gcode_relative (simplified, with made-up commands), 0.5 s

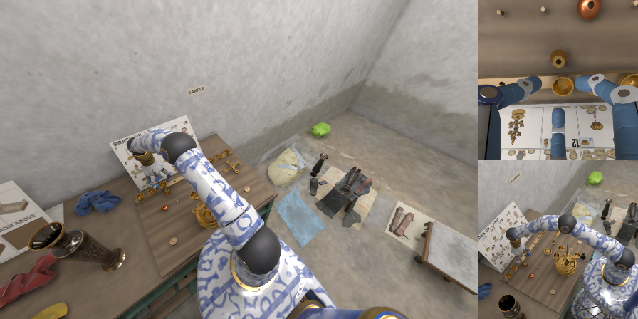R 637 139 113, -2 -2 -100, 54 84 -3, 47, tips 0 -31 146, 27 16 147, -27 16 147. Base. Camera 4 104 826, 53 -40 -75, -60 -80 0

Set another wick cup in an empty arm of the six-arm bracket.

G91 G1 X19.5 Y5.2 Z-6.5 A0.4 B-0.3 C0.8 S46.4
